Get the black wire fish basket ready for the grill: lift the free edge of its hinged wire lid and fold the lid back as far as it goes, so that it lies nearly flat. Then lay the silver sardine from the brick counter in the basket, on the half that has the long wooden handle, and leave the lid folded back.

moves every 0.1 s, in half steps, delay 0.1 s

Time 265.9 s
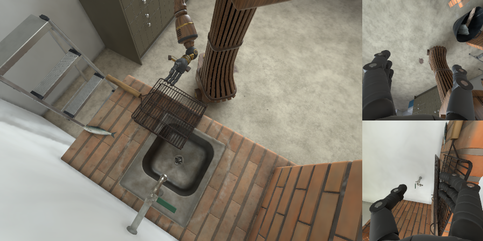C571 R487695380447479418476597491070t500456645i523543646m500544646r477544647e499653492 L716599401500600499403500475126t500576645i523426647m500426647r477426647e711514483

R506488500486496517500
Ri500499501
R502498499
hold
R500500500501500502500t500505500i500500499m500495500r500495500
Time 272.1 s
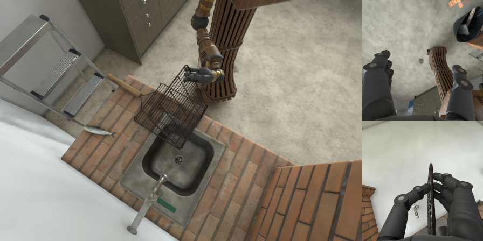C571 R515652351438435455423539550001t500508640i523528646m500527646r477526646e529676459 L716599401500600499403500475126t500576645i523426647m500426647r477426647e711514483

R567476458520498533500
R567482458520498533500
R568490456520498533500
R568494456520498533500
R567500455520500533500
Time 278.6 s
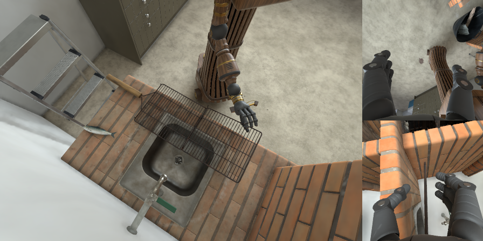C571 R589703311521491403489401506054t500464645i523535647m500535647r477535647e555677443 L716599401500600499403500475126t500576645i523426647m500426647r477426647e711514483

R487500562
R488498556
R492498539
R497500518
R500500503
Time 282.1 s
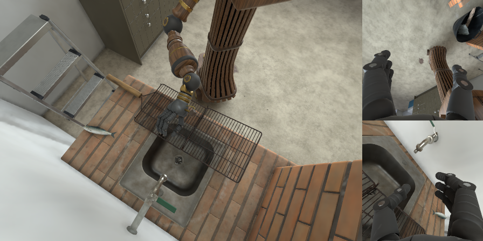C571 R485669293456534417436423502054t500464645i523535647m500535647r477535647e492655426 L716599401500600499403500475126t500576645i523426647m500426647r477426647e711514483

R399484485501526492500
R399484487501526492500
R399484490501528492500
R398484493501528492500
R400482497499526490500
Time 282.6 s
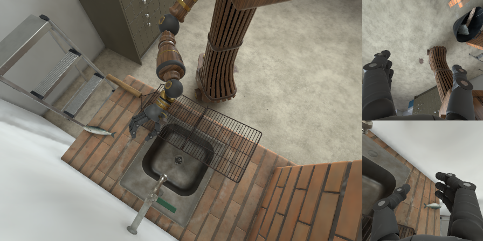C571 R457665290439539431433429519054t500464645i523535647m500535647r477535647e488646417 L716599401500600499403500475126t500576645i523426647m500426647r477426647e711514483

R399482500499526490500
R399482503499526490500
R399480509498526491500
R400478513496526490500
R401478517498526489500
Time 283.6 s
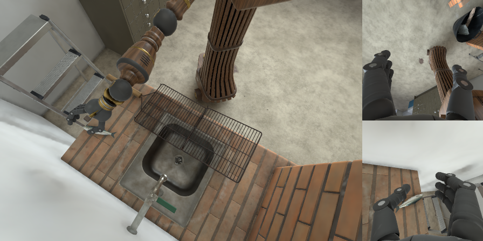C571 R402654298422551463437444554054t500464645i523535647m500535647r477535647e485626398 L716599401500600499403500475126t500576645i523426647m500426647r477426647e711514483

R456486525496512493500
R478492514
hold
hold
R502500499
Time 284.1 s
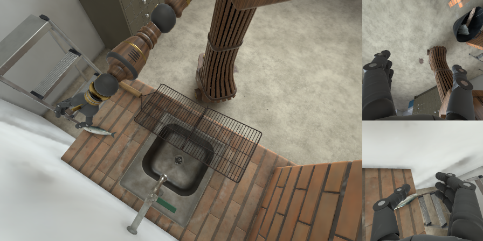C571 R394652303422554468439448560054t500464645i523535647m500535647r477535647e485619395 L716599401500600499403500475126t500576645i523426647m500426647r477426647e711514483

hold
R500500500
R500506500e502506499 L500508500e500508500
R500518500e502518499 L500520500e500520500
R500530500e502532499 L501530502e501532502
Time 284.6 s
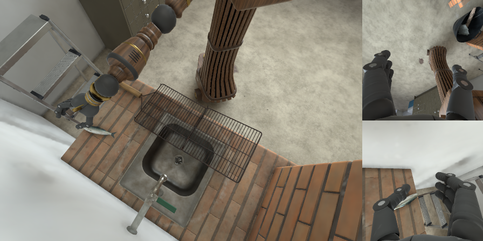C571 R394653303422554468439448560054t500464645i523535647m500535647r477535647e485619394 L716601401500600499403500475126t500576645i523426647m500426647r477426647e711514483

R500540500e502538499 L500538500e501540502
R500550500e503542497 L500548500e504544499
R501550502e503542497 L498552501e506544498
R501540502e502538499 L498542501e502540499
R498532501e500536500 L501534502e498536501
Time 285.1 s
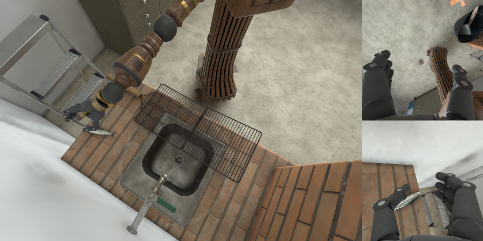C571 R394666303422554468439448560054t500464645i523535647m500535647r477535647e485629394 L716613401500600499403500475126t500576645i523426647m500426647r477426647e712525482

R498534501500500500500e500538500 L501536502e498538501
R500540503e500540500 L498540501e500540500
R500540500e500540500 L498538501e500538500
R500538500e502538499 L500538500e500540500
R500536500e500538500 L500536500e498540501
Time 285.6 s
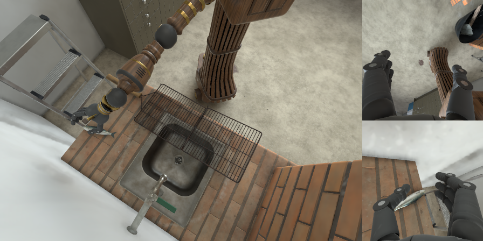C571 R394676303422554468439448560054t500464645i523535647m500535647r477535647e485640394 L716623401500600499403500475126t500576645i523426647m500426647r477426647e712535482

R501538502e500540500 L500538500e498540501
R500538500e500540500 L501538502e500540500
R500538500e500540500 L501538502e500540500
R500538500e500540500 L500538500e500540500
R500540500e500540500 L500540500e500540500
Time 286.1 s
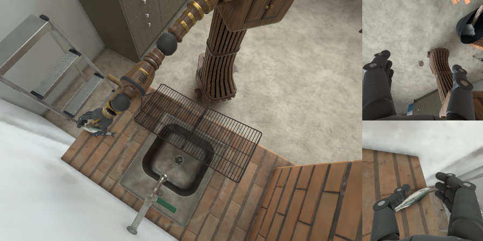C571 R394687303422554468439448560054t500464645i523535647m500535647r477535647e485651394 L716634401500600499403500475126t500576645i523426647m500426647r477426647e712546483

R498538501e500540500 L500538500e500540500
R501536502e498540501 L498536501e498540501
R501530502e497538503 L498530501e496536501
R500520500e498530501 L501522502e494530502
R498508501
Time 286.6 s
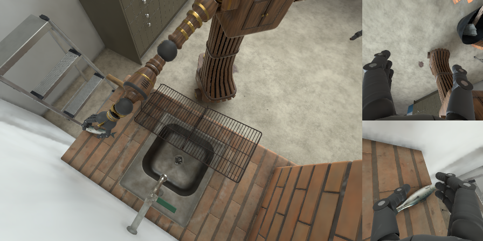C571 R394696303422554468439448560054t500464645i523535647m500535647r477535647e485662394 L716644401500600499403500475126t500576645i523426647m500426647r477426647e712557483

hold
hold
L498502501
hold
R500504500
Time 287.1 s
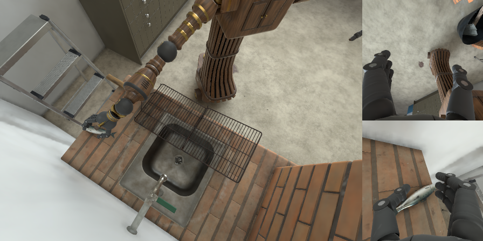C571 R394697303422554468439448560054t500464645i523535647m500535647r477535647e485664394 L716644401500600499403500475126t500576645i523426647m500426647r477426647e712559483

R494526502
R488550505500502497500
R494554505
R500540506500500500500
R500524516
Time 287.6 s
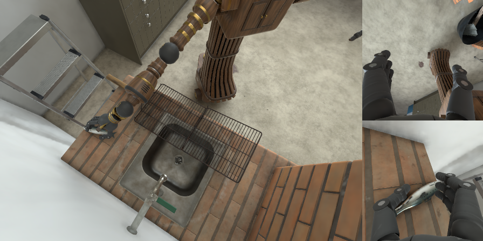C571 R393706304423555469439448560054t500464645i523535647m500535647r477535647e487662391 L716644401500600499403500475126t500576645i523426647m500426647r477426647e711559483

R504510523
R508504527
R512502529
R512500529
R509500529
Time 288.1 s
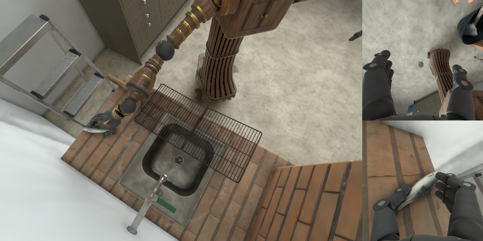C571 R395709310422554468439448560054t500464645i523535647m500535647r477535647e482670402 L716644401500600499403500475126t500576645i523426647m500426647r477426647e711559483

R505500530t500499500
R502500533
R499500533
R497500530
R501498513
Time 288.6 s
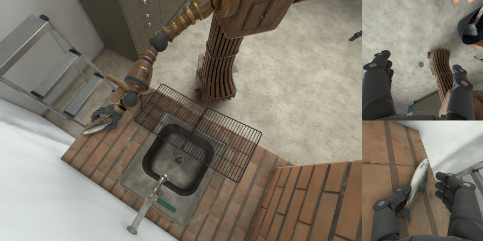C571 R396709318422555468439448560054t500464645i523535647m500535647r477535647e473669415 L716644401500600499403500475126t500576645i523426647m500426647r477426647e711559483

R508492493
R508476485
R505462488
R496464490492506497500
R486476491481512493500
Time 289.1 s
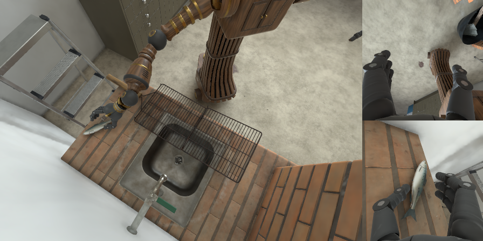C571 R397703317422555469439449561054t500463645i523535647m500535647r477535647e471667416 L716645401500600499403500475126t500576645i523426647m500426647r477426647e712559483

R481486490476516491500
R480490489478516490500
R481488487479516491500
R482488489479514492500
R489490494486510496500
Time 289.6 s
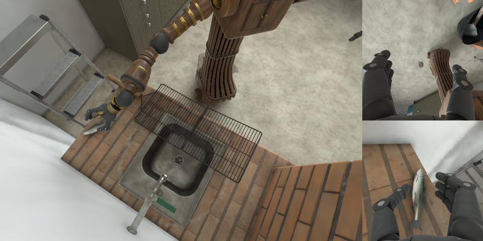C571 R392699314423555469446468578054t500463645i523535647m500535647r477535647e474666410 L716644401500600499403500475126t500576645i523426647m500426647r477426647e712559483

R497496500494504500500
hold
R498500501
hold
hold
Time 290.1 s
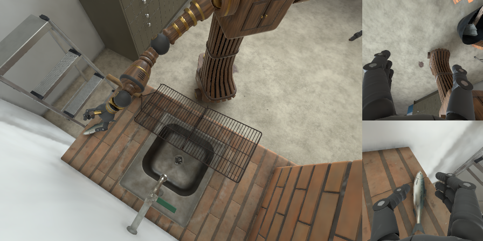C571 R391699313422555469448472581054t500463645i523535647m500535647r477535647e475666408 L716644401500600499403500475126t500576645i523426647m500426647r477426647e712559483

R489526496
R478552493500498500500
R479556491
R485546492501498502500t500504500i500496500m500496500r500495500
R495530494504496502500t500512500i500488500m500488500r500488500
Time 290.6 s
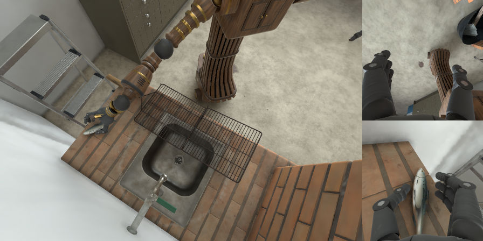C571 R387708312423555468447472580054t500463645i523535647m500535647r477535647e480667402 L716644401500600499403500475126t500576645i523426647m500426647r477426647e712559483

R502516499505496503500t500512500i500488500m500488500r500487500
R501508502507496505500t500512500i500488500m500488500r500487500
R498508501508494503500t500510500i500495500m500495500r500494500
R500508500510494502500t500505500i500495500m500495500r500493499
R499508498510494502500t500501500i500499500m500499500r500497499
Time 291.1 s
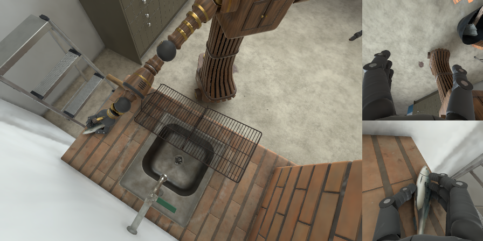C571 R387711311423554467444465575027t500477645i523521647m500521647r477523648e483666397 L716645402500600499403500475126t500576645i523426647m500426647r477426647e712559483

R497506500508494503500t500503498i500498499m500498499r500495498
R498506501508496503500t500505498i500498499m500497499r500493498
R498506501507498502500t500507498i500497499r500492498
Rm500496499r500492498
Rr500491498
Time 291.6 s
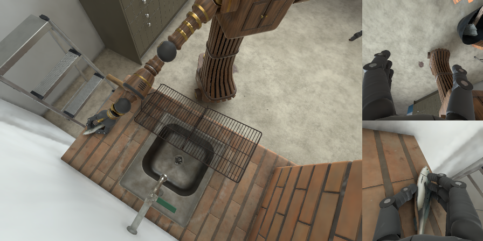C571 R387711311422554468442459571022t500479644i523518646m500519646r477523647e484665396 L716645401500600499403500475126t500576645i523426647m500426647r477426647e712559483

Ri500498500
R498506504502500499500
hold
hold
R498496504
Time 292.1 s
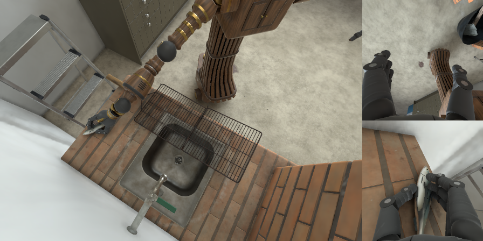C571 R387711311423554467442460571021t500479644i523516646m500518646r477522647e484665396 L716645401500600499403500475126t500576645i523426647m500426647r477426647e712559483

R500486506
R505472503t500505498i500501500m500498499r500493498
R513462502500498500500t500504499i500502500m500499500
R531458502500496500500
R549460502500496500500t500506498i500501500
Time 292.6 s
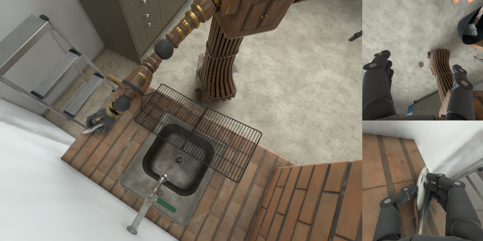C571 R389706311423555467441459570022t500478645i523517646m500518646r477522647e480667401 L716644401500600499403500475126t500576645i523426647m500426647r477426647e711559483

R574476502500494500500t500507498i500499500
R590490503500492500500t500508498m500498499r500492498
R597498505500492500500
R596498507500492500500i500499500m500497499
R597496508502492499500
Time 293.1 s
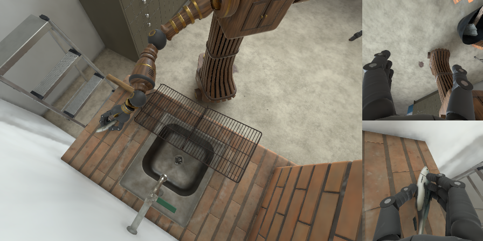C571 R411701312425554462437459566021t500479645i523516646m500518646r477522647e471668417 L716644401500600500403500475126t500576645i523426647m500426647r477426647e711559483

R597496511502494499500
R596496512499494498500
R594496514499492498500
R594496516500492500500
R594496519500492500500
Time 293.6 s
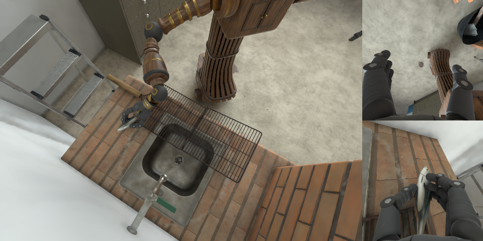C571 R437701315428554457433459561021t500479645i523516646m500517646r477522647e466663424 L716644401500600499403500475126t500576645i523426647m500426647r477426647e711559483

R593496522502492499500
R592494523502492499500
R592494526500494500500
R592496529500494500500
R592496529499492498500
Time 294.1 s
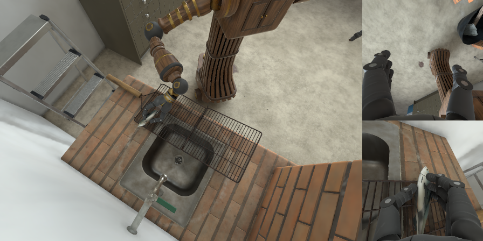C571 R463700322431554452429459556021t500479645i523516646m500517646r477522647e466665427 L716644401500600499403500475126t500576645i523426647m500426647r477426647e711559483

R589500529499492498500
R572516525500494500500
R553530518500496500500
R533534511
R518532505500498500500
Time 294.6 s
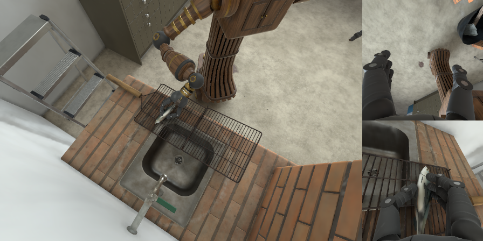C571 R482704328434554448425459552021t500479645i523516646m500517646r477522647e474682430 L716644401500600499403500475126t500576645i523426647m500426647r477426647e711559483

R508524503
R503518503
R500512500
R500508500
hold
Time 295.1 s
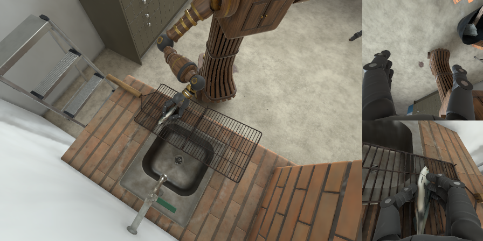C571 R484709328434554448425459552021t500479645i523516646m500517646r477522647e479689432 L716644401500600499403500475126t500576645i523426647m500426647r477426647e712559483

hold
R498502501499502498500t500504499m500499500r500495499
R498502501497504497500t500499500m500499500r500499500
R498502501496504495500t500498500i500502500m500501500r500501500
R497500500495506494500t500497500i500503500m500503500r500502500
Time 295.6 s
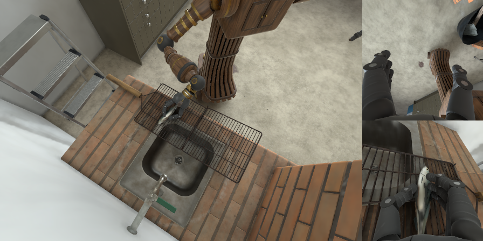C571 R484709329434554448425461554022t500479645i523516646m500518646r477524648e479690432 L716645401500600499403500475126t500576645i523426647m500426647r477426647e712559483

R497500500493506495500t500496500i500505500m500504500r500503499
R497498500493506495500t500491500i500510500m500509500r500507499
R500496500493506495500t500483500i500515501m500514500r500512499
R501492502495504497500t500482500i500513501r500508500
R503482503497502497500t500488500i500509501m500508500
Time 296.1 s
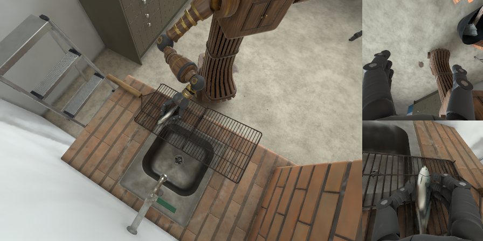C571 R484709329434554448427468560044t500468645i523529646m500530646r477533647e479689432 L716644401500600499403500475126t500576645i523426647m500426647r477426647e712559483

R504468505497502497500t500495500r500501500
R509446508t500501500
R515426514499502498500t500503500
R519412515
R522406516
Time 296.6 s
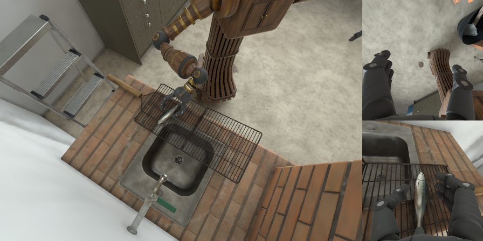C571 R486695331434554448427471562055t500462645i523535647m500535646r477535647e474681429 L716644401500600499403500475126t500576645i523426647m500426647r477426647e712559483

R519418515
R515438514
R509466508
R501488502
hold
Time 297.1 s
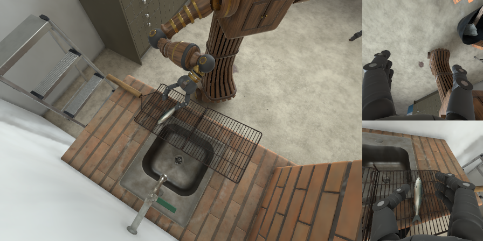C571 R490679334434555448427471562054t500463645i523535647m500535646r477535647e471672423 L716645401500600499403500475126t500576645i523426647m500426647r477426647e712559483

hold
hold
hold
hold
hold
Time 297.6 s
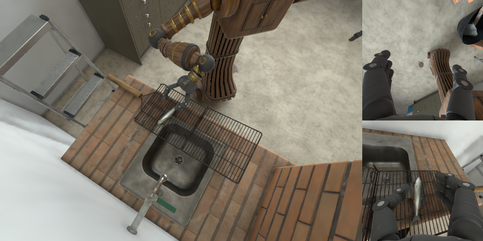C571 R490679334434555448427471562054t500463645i523535647m500535646r477535647e471672423 L716644401500600499403500475126t500576645i523426647m500426647r477426647e712559483

hold
hold
hold
